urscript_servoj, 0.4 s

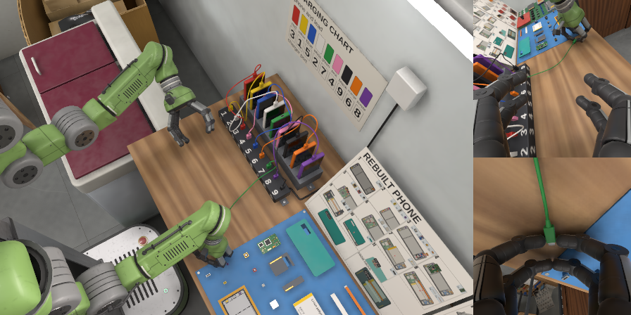R joints -3 -40 84 52 46 -138 109, 380 -208 2, -18 -13 -97, 58 -82 0, 12, tips 18 -15 130, 18 13 130, -18 7 131, -18 -7 131. L joints 16 -11 75 38 116 -140 31, 511 102 168, 2 -86 -51, -90 21 -39, 77, tips 18 51 147, 18 -42 147, -18 -44 147, -18 45 147. Torso joints 732. Base. Camera 366 -433 1172, 19 37 -91, 87 -49 -2
servoj([-0.0608, -0.6901, 1.4741, 0.9117, 0.7969, -2.4129, 1.9106]) # right
rq_move(232) # right
set_thumb([0.018, -0.015, 0.130]) # right
set_index([0.018, 0.013, 0.130]) # right
set_middle([-0.018, 0.007, 0.131]) # right
set_ring([-0.018, -0.007, 0.131]) # right
servoj([0.2773, -0.1847, 1.3172, 0.6578, 2.0239, -2.4456, 0.5438]) # left
rq_move(99) # left
set_thumb([0.018, 0.051, 0.147]) # left
set_index([0.018, -0.042, 0.147]) # left
set_middle([-0.018, -0.044, 0.147]) # left
set_ring([-0.018, 0.045, 0.147]) # left
set_torso([0.732])
set_base([0.000, 0.000, 0.0000])

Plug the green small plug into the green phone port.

servoj([-0.0636, -0.7097, 1.5287, 0.8964, 0.8253, -2.4535, 1.9400]) # right
rq_move(255) # right
set_thumb([0.018, -0.007, 0.127]) # right
set_index([0.018, 0.002, 0.125]) # right
set_middle([-0.018, -0.001, 0.125]) # right
set_ring([-0.018, 0.002, 0.125]) # right
servoj([0.1810, -0.2329, 1.2995, 0.9129, 1.7863, -2.3031, 0.3247]) # left
rq_move(160) # left
set_thumb([0.018, 0.037, 0.147]) # left
set_index([0.018, -0.024, 0.147]) # left
set_middle([-0.018, -0.026, 0.147]) # left
set_ring([-0.018, 0.026, 0.147]) # left
